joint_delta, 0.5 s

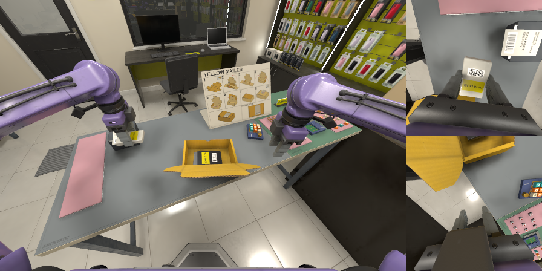R joints 141 61 57 116 -27 -113 -2, 424 -253 163, 0 0 -100, 100 -4 0, 36. L joints 133 57 64 105 -27 -117 4, 471 266 174, 1 1 -100, 98 20 1, 54. Torso joints 673. Base. Head 0 46. Camera 131 0 531, 70 0 -72, 0 -100 0

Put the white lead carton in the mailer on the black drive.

R500500500500501500500500 L413269559453470634517498
